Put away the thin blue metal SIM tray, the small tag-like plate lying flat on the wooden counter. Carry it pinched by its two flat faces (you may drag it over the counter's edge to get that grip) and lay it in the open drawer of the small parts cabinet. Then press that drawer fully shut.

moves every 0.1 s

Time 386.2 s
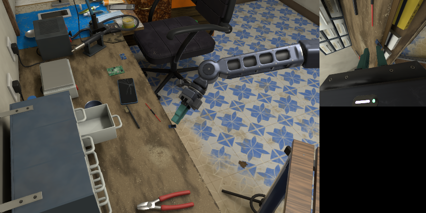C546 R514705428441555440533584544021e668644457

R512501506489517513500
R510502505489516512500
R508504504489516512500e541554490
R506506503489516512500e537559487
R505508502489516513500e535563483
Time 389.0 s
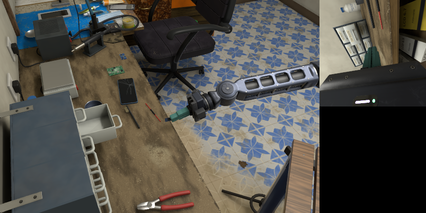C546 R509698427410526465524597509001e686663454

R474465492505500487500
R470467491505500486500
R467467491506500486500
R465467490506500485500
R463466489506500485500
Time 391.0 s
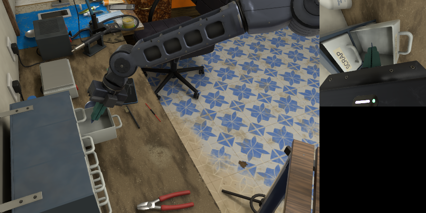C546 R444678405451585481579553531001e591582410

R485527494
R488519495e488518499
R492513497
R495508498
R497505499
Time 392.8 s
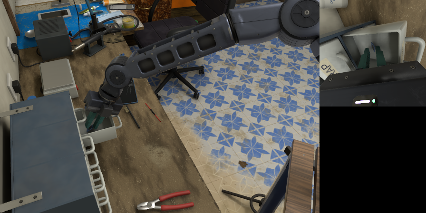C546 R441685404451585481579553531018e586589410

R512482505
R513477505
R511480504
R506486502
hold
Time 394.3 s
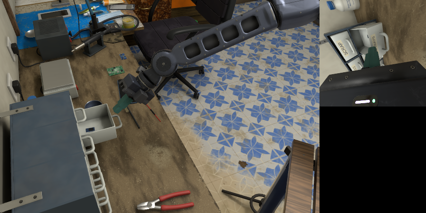C546 R462675412428563472559578523000e618587433

R499525499496500512500
R490517496
R482508493
R477503491499500501500
R469500488
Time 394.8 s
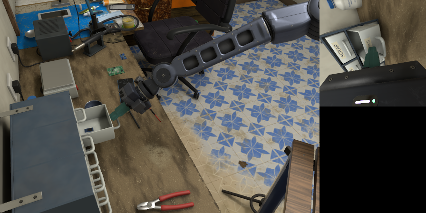C546 R458681411423556470552583520000e619601438

R462500485e466512485
R456500483
R455500483
R461500485
R468500488
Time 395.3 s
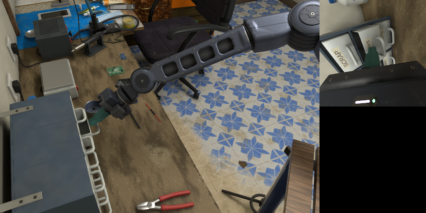C546 R440681404423556470552583520000e604605431

R478500491
R485500494
R490500496
R493500497
R495500498
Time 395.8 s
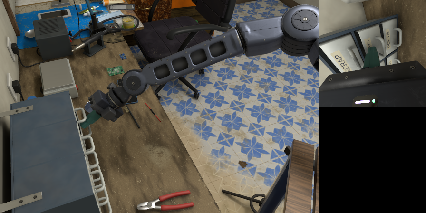C546 R435681402423556470552583520000e598607427

R496500498
hold
R497500498
R497500498
R496500498
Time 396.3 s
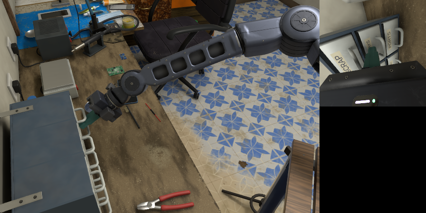C546 R434681401423556470552583520000e597607427

R495500498
hold
R502499500
R511498504
R526496509
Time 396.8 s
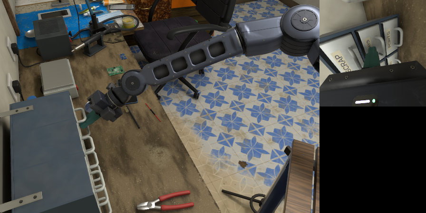C546 R435681402423556470552583520000e598607427

R539494515
R546491518
R545489517
R537489514
R527492510
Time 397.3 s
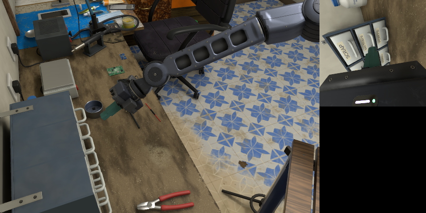C546 R452677408422555470552583520000e613600435

R515494506
hold
hold
hold
R506497502500500500540
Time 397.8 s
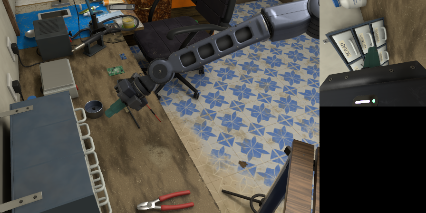C546 R455676409423556470552583520000e617598437

R513493505500500500540
R524487510500500500540
R531483512500500500540e533488511
R537480514500500500540
R536480514500500500540
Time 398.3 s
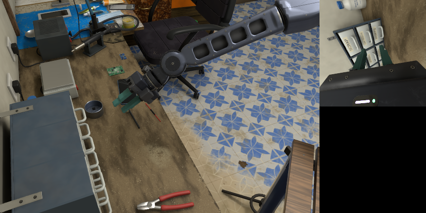C546 R466670414422556470552583520047e627594440

R530483512500500500540
R522488509500499499540
R513493505500499500535
hold
R502499501500500500500
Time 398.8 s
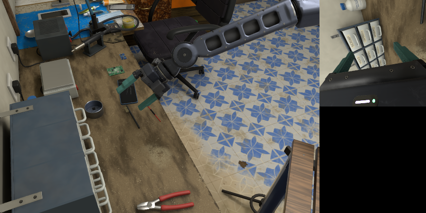C546 R473666417423556470552583520110e636591442

hold
hold
hold
hold
hold
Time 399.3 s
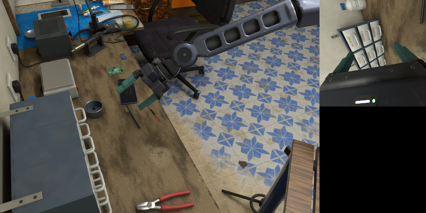C546 R473666417423556470552583520110e636590442

hold
hold
hold
hold
hold
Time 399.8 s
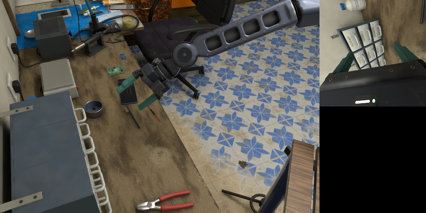C546 R473666417423556470552583520110e636590442

done
